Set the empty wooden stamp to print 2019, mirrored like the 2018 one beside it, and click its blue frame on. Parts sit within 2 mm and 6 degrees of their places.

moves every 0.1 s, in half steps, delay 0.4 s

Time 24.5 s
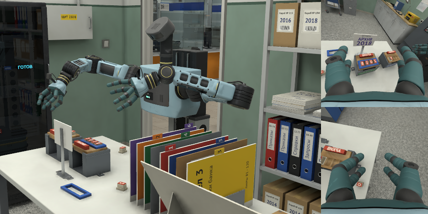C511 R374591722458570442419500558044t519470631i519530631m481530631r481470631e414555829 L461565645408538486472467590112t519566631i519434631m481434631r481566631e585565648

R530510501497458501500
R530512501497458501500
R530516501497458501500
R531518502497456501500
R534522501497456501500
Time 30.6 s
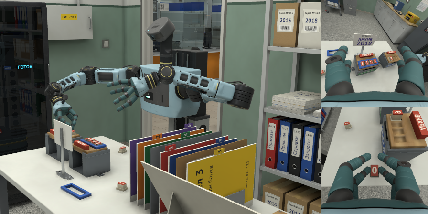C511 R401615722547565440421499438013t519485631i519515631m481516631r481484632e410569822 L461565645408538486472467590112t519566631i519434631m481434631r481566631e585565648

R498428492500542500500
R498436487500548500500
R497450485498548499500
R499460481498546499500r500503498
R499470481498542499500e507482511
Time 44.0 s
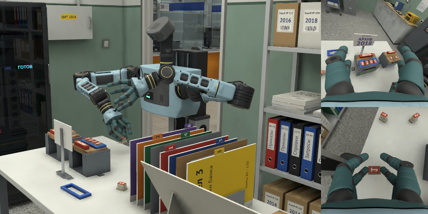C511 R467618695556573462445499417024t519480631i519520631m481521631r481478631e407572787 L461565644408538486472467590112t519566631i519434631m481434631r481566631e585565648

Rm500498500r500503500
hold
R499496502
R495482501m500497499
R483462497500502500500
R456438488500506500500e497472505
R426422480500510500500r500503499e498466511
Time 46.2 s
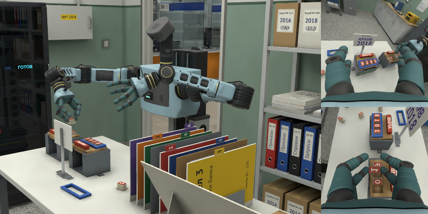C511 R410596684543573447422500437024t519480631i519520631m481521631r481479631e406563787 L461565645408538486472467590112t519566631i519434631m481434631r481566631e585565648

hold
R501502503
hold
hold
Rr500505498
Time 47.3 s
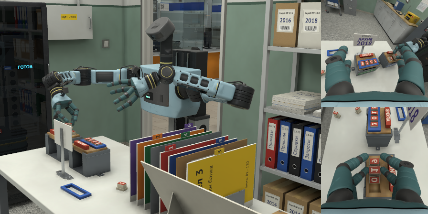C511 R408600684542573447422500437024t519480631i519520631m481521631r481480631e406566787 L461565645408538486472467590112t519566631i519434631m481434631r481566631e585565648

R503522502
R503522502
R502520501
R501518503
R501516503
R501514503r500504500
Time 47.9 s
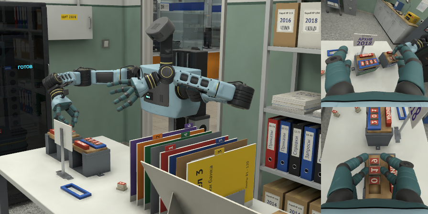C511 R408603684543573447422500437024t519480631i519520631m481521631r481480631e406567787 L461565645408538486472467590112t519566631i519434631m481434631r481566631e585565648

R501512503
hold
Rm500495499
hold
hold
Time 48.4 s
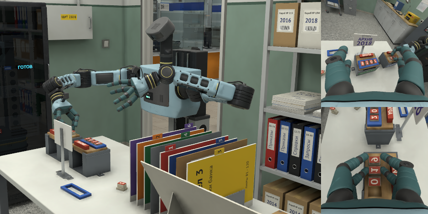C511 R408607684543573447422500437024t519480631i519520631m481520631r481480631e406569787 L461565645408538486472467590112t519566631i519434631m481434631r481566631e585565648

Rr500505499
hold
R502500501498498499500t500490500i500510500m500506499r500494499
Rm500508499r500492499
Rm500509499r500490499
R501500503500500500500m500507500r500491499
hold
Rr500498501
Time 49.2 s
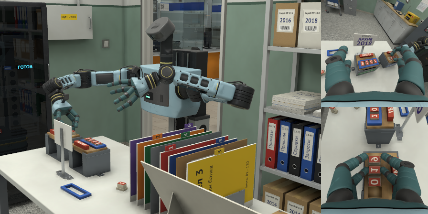C511 R408608684543573447422500437033t519475631i519524631m481522631r481478631e406569787 L461565645408538486472467590112t519566631i519434631m481434631r481566631e585565648

Rm500502501r500500501
Rm500502501r500501501
hold
Rm500503501
R502498501
R502490501
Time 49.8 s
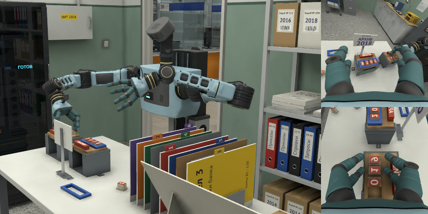C511 R408608684543573447422500437044t519470631i519530631m481529630r481469631e406570787 L461565645408538486472467590112t519566631i519434631m481434631r481566631e585565648

R501476503500502500500
R498446503500508500500
R494420506500518500500m500499500
R485414510500534500500
R477422512500546500500
R466440515500556500500e499458546
R461454514500558500500e501460542
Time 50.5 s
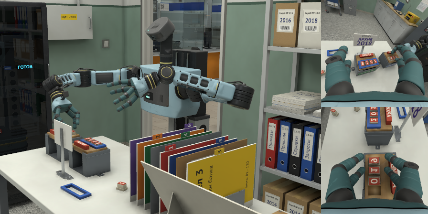C511 R408603684542573446421500439044t519470631i519530631m481531632r481470631e406568787 L461565644408538486472467590112t519566631i519434631m481434631r481566631e585565648

R461470512498554499500e502468536
R464482509497548501500
R471490506497536501500
R481494505500526500500
R489498503500514500500
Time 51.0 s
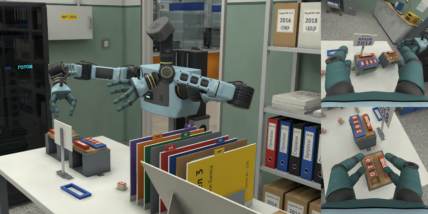C511 R401589686521574436405500469044t519470631i519530631m481531632r481470631e406560795 L461565645408538486472467590112t519566631i519434631m481434631r481566631e585565648

hold
hold
hold
hold
B500500506
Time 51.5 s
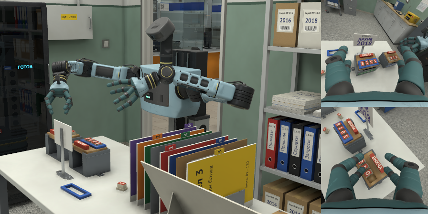C511 R396588687507573432400500490044t519470631i519530631m481531632r481470631e406556799 L461565645408538486472467590112t519566631i519434631m481434631r481566631e585565648

B500500516
B500500528
B500500539
B500500549
B500501558
B499501565
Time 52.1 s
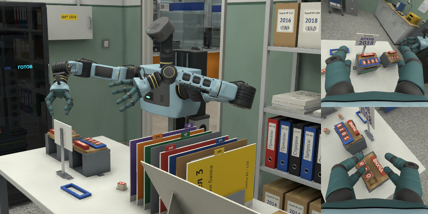C511 R398588683509573432401500487044t519470631i519530631m481531632r481470631e406556797 L465565643409538483469467589112t519566631i519434631m481434631r481566631e588565650

B499500571
B500500575
B500500578
B500500579
R501498503 B499500578
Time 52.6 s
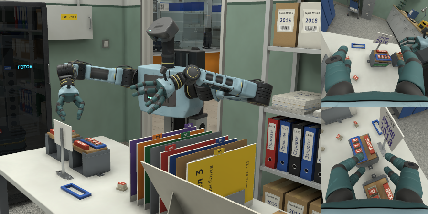C511 R418588658522573436406500467044t519470631i519530631m481531632r481470631e402556773 L491565633414538465452467581112t519566631i519434631m481434631r481566631e608565664

B499501575
B500501571
B500500565
B500500557
B500500548
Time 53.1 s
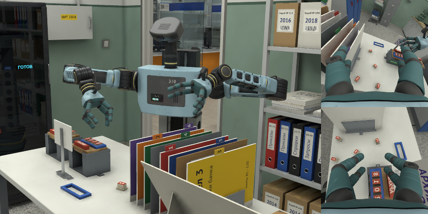C511 R452588632540573445419500441044t519470631i519530631m481531632r481470631e404556738 L530565629428538441431467564112t519566631i519434631m481434631r481566631e633565692

B500500538
B500500527
B500500516
hold
hold
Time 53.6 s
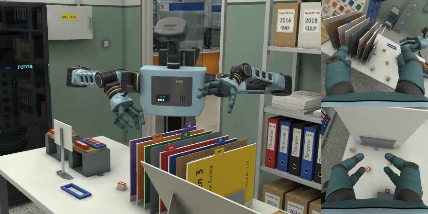C511 R483588620551573455434500425044t519470631i519530631m481531632r481470631e413556711 L559565633443538427418467547112t519566631i519434631m481434631r481566631e647565719

hold
hold
hold
R496498500500506500500
R490500494500516500500
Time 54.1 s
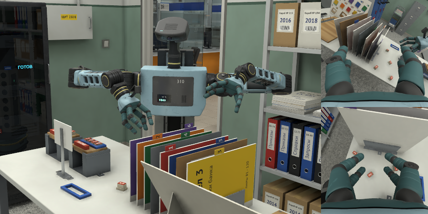C511 R488588618553573457437500423044t519470631i519530631m481531632r481470631e416556705 L564565635446538425417467544112t519566631i519434631m481434631r481566631e649565725

R480502486500528500500
R474506478500538500500
R470510473500546500500
R468512472500550500500
R469516470498550499500
R469518470497550501500
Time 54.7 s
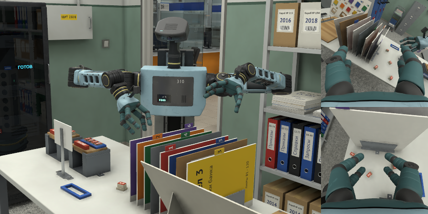C511 R486588616548573452429500429044t519470631i519530631m481531632r481470631e416555705 L564565635446538425417467544112t519566631i519434631m481434631r481566631e649565725

R470522468499550502500
R471524467499552502500
R472528465500552500500
R473532463498554499500
R476538462498556499500e547494463
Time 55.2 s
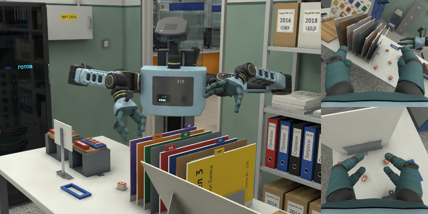C511 R480592610529573438409500458044t519470631i519530631m481531632r481470631e417553705 L564565635446538425417467544112t519566631i519434631m481434631r481566631e649565725

R477542461499560502500e557498459
R479548460499564502500
R482554459499566502500
R485562459500568500500
R491568464500568500500
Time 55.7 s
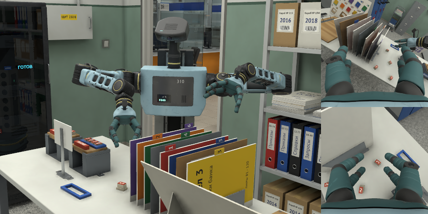C511 R473598602504573432400500494044t519470631i519530631m481531632r481470631e423552700 L564565635446538425417467544112t519566631i519434631m481434631r481566631e649565725

R496566475500560500500
R499560486499546502500
R501544494497530501500
R498528499
R499514502
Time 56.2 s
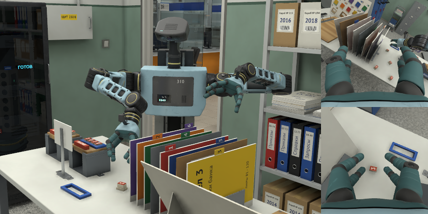C511 R469610593473574438408500540044t519470631i519530631m481531632r481470631e438555690 L564565635446538425416467544112t519566631i519434631m481434631r481566631e649565725

hold
hold
hold
hold
R499512502
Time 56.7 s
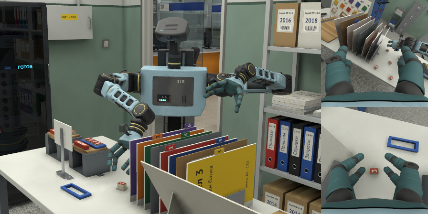C511 R469618591463573443416500555044t519470631i519530631m481531632r481470631e448561686 L565565635446538425417467544112t519566631i519434631m481434631r481566631e649565725

R499524502502500501500
R499538502
R501546503
R501548503
R499544502
R499534502
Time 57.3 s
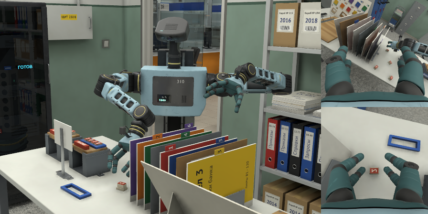C511 R469620591462573443416500555044t519470631i519530631m481531632r481470631e449562685 L565565635446538425417467544112t519566631i519434631m481434631r481566631e649565725

R499524502
hold
R498506503
hold
R498500503501502498500
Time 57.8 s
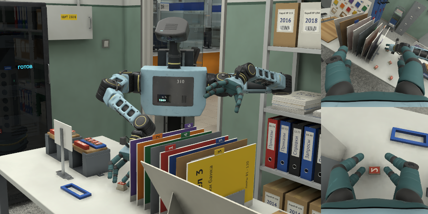C511 R470629591462573443416499555044t519470631i519530631m481531632r481470631e451567685 L565565635446538425417467544112t519566631i519434631m481434631r481566631e649565725

hold
hold
hold
Rt500505500i500495500m500494499r500510500
hold
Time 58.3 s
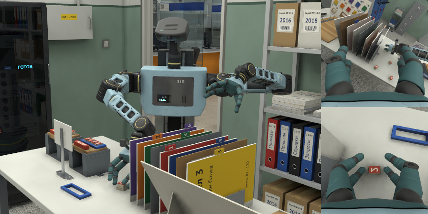C511 R470631591462573444417499555044t519470631i519530631m481531632r481470631e451568685 L565565635446538425417467544112t519566631i519434631m481434631r481566631e649565725

Rt500505500i500495500m500494500r500505500
Rt500505500i500495500m500495500r500504500
Rt500505500i500494500m500495500
Rt500503499i500495499m500496499r500505499
Rt500509497i500485495m500485495r500516495
Rt500505499i500493498m500493498r500507498
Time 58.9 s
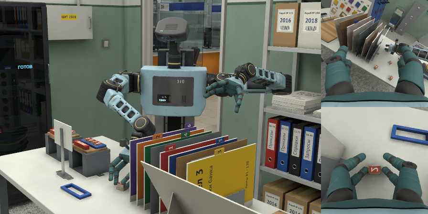C511 R470631591462574444417499556036t519474631i519526631m481526631r481477631e452568685 L565565635446538425417467544112t519566631i519434631m481434631r481566631e649565725

R498494503t500511497i500484494m500482494r500518494
R498486503t500496502i500506503m500499501r500499501
R499470502t500495502i500508503r500498501
R499450502
R499438502
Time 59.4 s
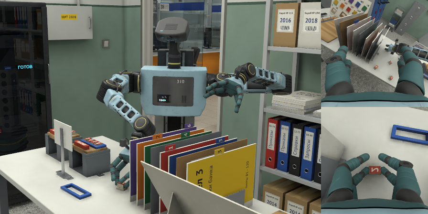C511 R470631591462574444417499556015t519483629i519514629m481521630r481481631e452568685 L565565635446538425417467544112t519566631i519434631m481434631r481566631e649565725

R499432502
R496442502r500501499
R498456503m500498499
R498472503
Rr500502499
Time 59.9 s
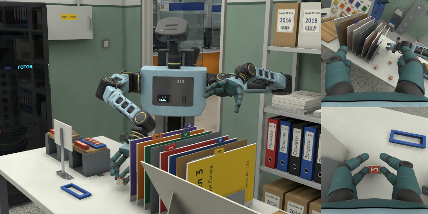C511 R470624591462574444417500555023t519480631i519519631m481521632r481479632e450565685 L565565635446538425417467544112t519566631i519434631m481434631r481566631e649565725

R499494502
hold
hold
Rr500502500
R498496503500498500500
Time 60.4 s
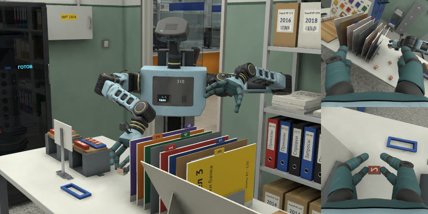C511 R470616591462574444417500556024t519480631i519520631m481521631r481478631e449561685 L565565635446538425417467544112t519566631i519434631m481434631r481566631e649565725

R496480502500494500500m500498499r500503500
R494458503500486500500
R484434511501472498500m500497499
R473418526504458498500
R456416548506448497500r500503499
R443424566506446497500m500497500
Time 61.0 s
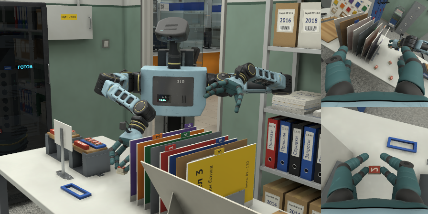C511 R470615591463574444416499555024t519480631i519520631m481521631r481479631e449560686 L565565635446538425417467544112t519566631i519434631m481434631r481566631e649565725

R430436584506448497500
R426446594506450497500r500503499e378484600
R421456602507454500500
R421462607505456499500
R421468611504460500500m500496499r500503499
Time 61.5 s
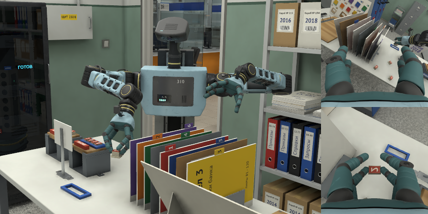C511 R464601597480576438405499530024t519480631i519520631m481521631r481479631e431552694 L565565635445538425417467544112t519566631i519434631m481434631r481566631e649565725

R422472612503462499500
R422478612500464500500
R423482610498466499500
R425484609498468499500
R427488608498470499500
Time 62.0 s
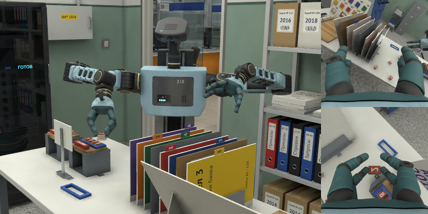C511 R449591617501578437400500497024t519480631i519520631m481521631r481480631e408552717 L564565635445538425417467544112t519566631i519434631m481434631r481566631e649565725

R430490607497470498500
R431494606497472498500r500504499
R431496606497472498500
R431498606497472498500m500496498
R430500607498474499500e517556593
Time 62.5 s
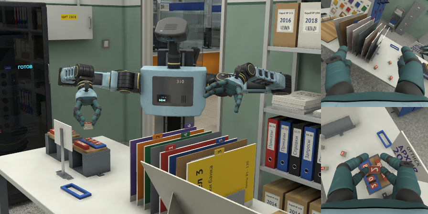C511 R434587639516576438403500474024t519480631i519520631m481521631r481479631e397561743 L564565635445538425417467544112t519566631i519434631m481434631r481566631e649565725

R429504609498474499500
R430510612499472497500m500496499
R429516614499472497500
R429526616499474497500
R430534615501476498500e535542560
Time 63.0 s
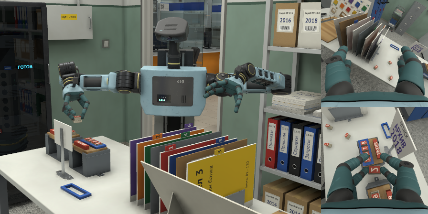C511 R421586661529574440410499456024t519480631i519520631m481520631r481479631e397572765 L564565635445538425417467544112t519566631i519434631m481434631r481566631e649565725

R440544602m500495499
R452550581502490501500
R469550556
R482542534
R493528517
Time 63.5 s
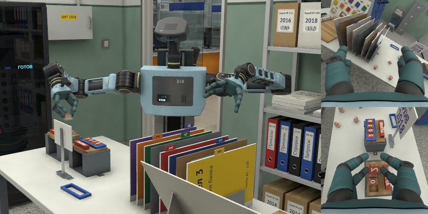C511 R406590684541573445420500440024t519480631i519520631m481520631r481479631e404582781 L564565635445538425417467544112t519566631i519434631m481434631r481566631e649565725

R496516507
R498508503
R501506503r500505499
hold
hold
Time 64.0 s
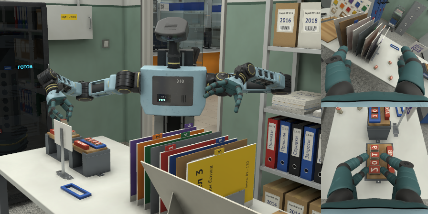C511 R400599695543573447422500437024t519480631i519520631m481520631r481479631e409586787 L564565635446538425417467544112t519566631i519434631m481434631r481566631e649565725

Rm500496500
hold
hold
Rm500495499
hold
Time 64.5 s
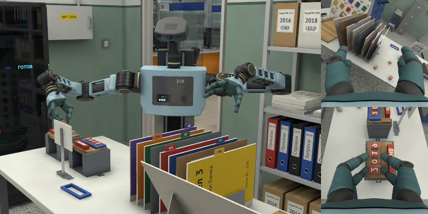C511 R400600695543573447422500437024t519480631i519520631m481520631r481480631e409586788 L564565635446538425417467544112t519566631i519434631m481434631r481566631e649565725

R502498501
R504498500
Rm500495498
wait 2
Rm500495498
R499500502
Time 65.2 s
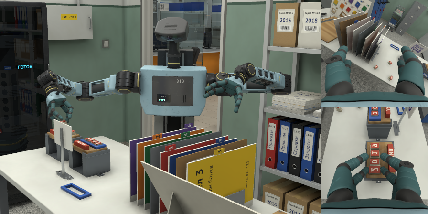C511 R400600695543573447422500437024t519480631i519520631m481521632r481480631e409586788 L564565635446538425417467544112t519566631i519434631m481434631r481566631e649565725

R499504502500502500500
R498510503
R498516503
R498522503500502500500
R501522503e507512504
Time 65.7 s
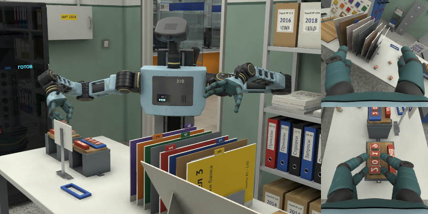C511 R400600695543573447422500437024t519480631i519520631m481520631r481480631e409586788 L564565635446538425417467544112t519566631i519434631m481434631r481566631e649565725

R501520503
R502518501
R502516501
R502514501m500495499
R501512503
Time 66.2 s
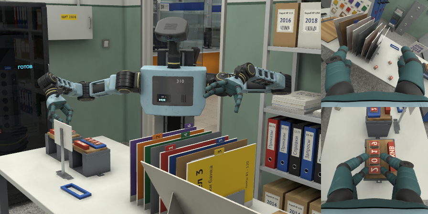C511 R400604695542573447422500438024t519480631i519520631m481520631r481480631e410587789 L564565635446538425417467544112t519566631i519434631m481434631r481566631e649565725

hold
hold
hold
hold
Rm500494499
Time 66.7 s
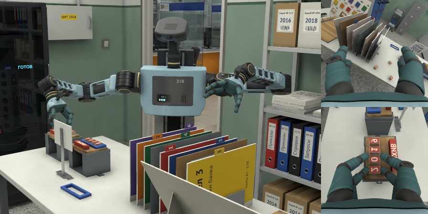C511 R400607695542573446422500438024t519480631i519520631m481521631r481480631e411588789 L564565635446538425417467544112t519566631i519434631m481434631r481566631e649565725

hold
hold
Rt500494500i500506500m500500499r500499499
Rt500490500i500510500m500506499r500493499
Rm500508499r500491499
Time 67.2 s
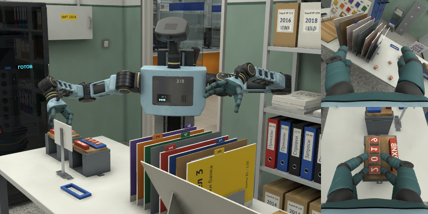C511 R400608695542573447422500438024t519480631i519520631m481520631r481480631e411588789 L564565635446538425417467544112t519566631i519434631m481434631r481566631e649565725

Rm500509500r500491500
Rr500495501
hold
hold
R502492501
R502480501
